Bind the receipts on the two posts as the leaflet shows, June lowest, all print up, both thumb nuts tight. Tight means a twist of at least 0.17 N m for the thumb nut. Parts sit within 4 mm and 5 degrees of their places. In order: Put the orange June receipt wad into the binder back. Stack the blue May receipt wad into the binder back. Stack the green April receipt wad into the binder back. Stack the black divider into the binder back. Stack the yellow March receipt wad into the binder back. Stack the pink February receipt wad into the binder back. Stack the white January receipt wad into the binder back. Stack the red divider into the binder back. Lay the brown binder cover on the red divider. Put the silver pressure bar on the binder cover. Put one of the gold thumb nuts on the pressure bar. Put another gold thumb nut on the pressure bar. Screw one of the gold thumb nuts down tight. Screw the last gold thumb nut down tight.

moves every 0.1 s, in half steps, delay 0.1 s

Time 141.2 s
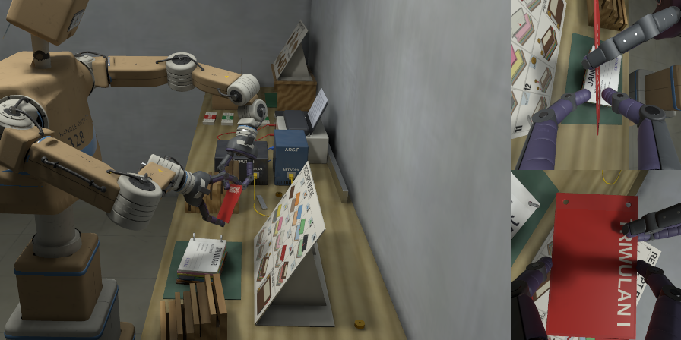C522 R487669602569554548534417544101t500439646i500556647e442625508 L489665617479577440407465489013t500516646i500486646e447595668

L495492503
L501478516502500499500
R497498499499500503500 L505464535504500495500
R495502496501504509500 L499464566508500487500
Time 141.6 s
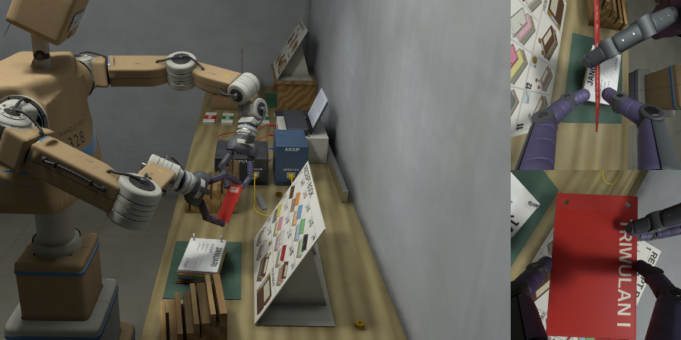C522 R487669602569554547534417544101t500439646i500556647e442626508 L490662620479578441407466489014t500516646i500485646e447592670

R492508496503508515500 L489478594514500481500e476470593
R489512495506512523500e493518512 L485488609519500478500e467472605
R488516493509514530500e492518517 L484492612520500477500
R488520489509516535500 L482492613520500477500
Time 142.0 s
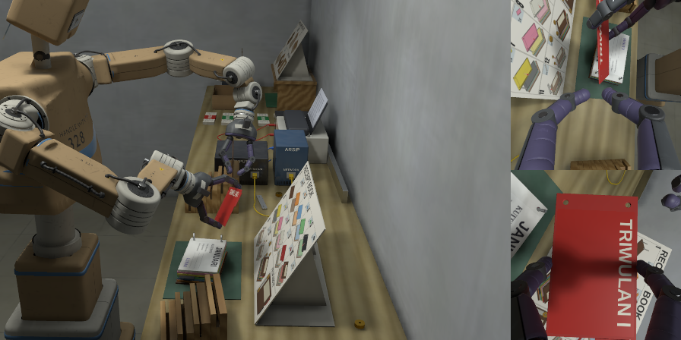C522 R486671601566560546545420540101t500438646i500556647e441629509 L490658636489584447403479486014t500516646i500485646e443587686

R488522486507516536500 L483494611520502477500
R488520489507516536500 L485494609521502474500
R489520488507518536500 L485494609522500475500
R488520489507518536500 L485494609520500477500e446488556
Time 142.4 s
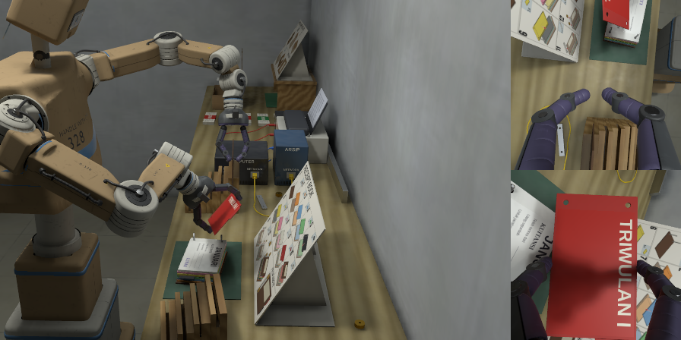C522 R483676599554573543568433529101t500438646i500556647e440632513 L488658661506592460401499485014t500516646i500485647e431584706

R489520488506516534500 L486494608520500477500
R489520488507516536500 L485494609519500475500
R488520489509516535500 L486494611522500475500
R487522487509516535500 L484494612522502475500
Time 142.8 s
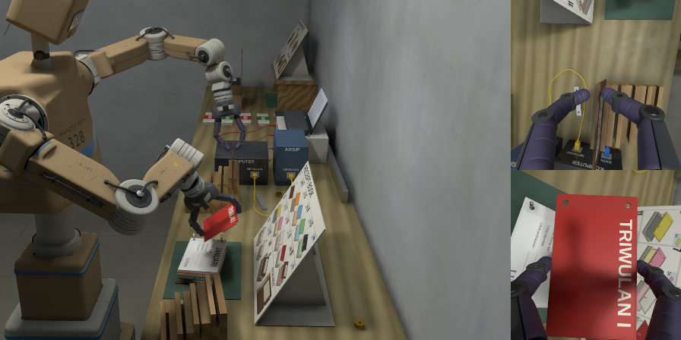C522 R481682597537583542588454514101t500438646i500556647e439633516 L485657689525594475403522486014t500516646i500485647e414584722

R488522486508516533500 L486494604520500477500
R489522488507516536500 L488496586515500480500
R489520488507516536500e508486504 L492496559513500487500
R491522487509516535500e510482500 L496496529507500493500
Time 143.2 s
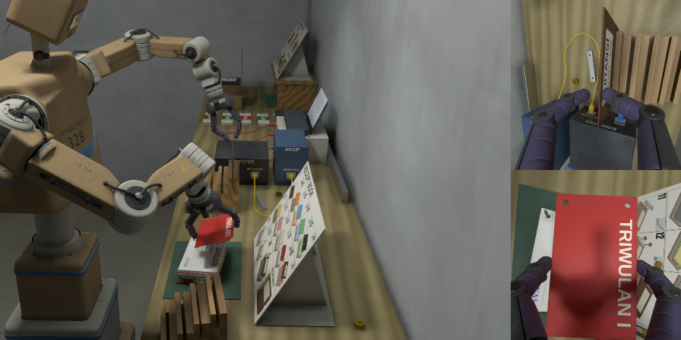C522 R478687595522587544597474502101t500438646i500556647e439634517 L484657708538591485408537490014t500516646i500485647e404587728

R490524485507516532500e506490501 L497496507
R492532488506512523500 L498496497502500499500
R494540494505506514500
R496526498502502506500
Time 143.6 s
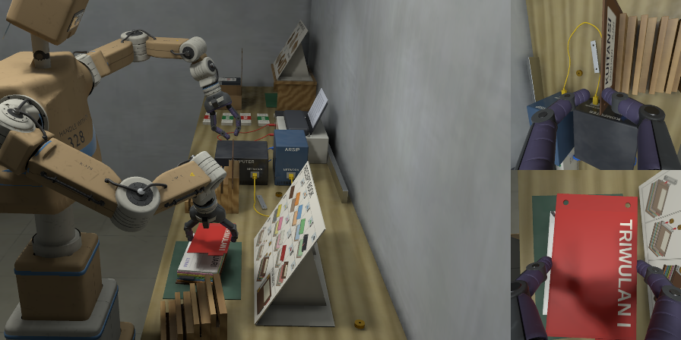C522 R476693593507588547600497491101t500439646i500556647e440632517 L484657712541590488409540492014t500516646i500485647e402587729

R496508498 L497498499
hold
hold
hold
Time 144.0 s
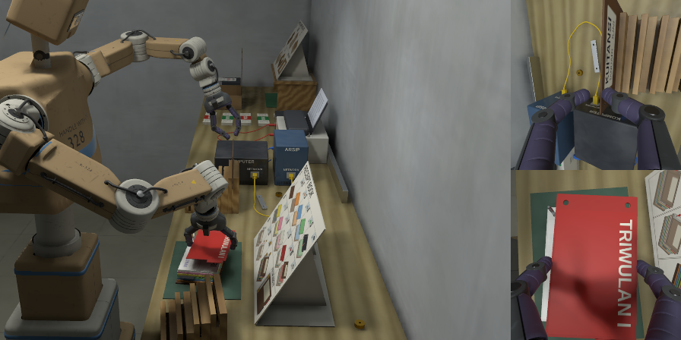C522 R476697593505588547599500490101t500439646i500556647e439634518 L484657712541590488409540492014t500516646i500485647e401588729

hold
L499496496
L501494494
hold
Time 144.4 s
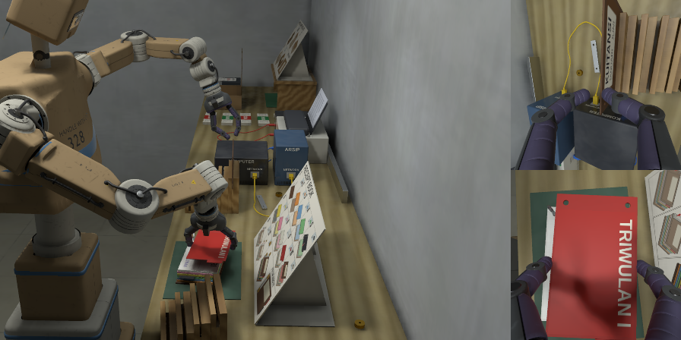C522 R476697593505588547599500490101t500439646i500556647e439634518 L484657712541590488409540492014t500516646i500485647e402587729

hold
hold
R477498498503500501500 L496510498
R461500500 L498522497
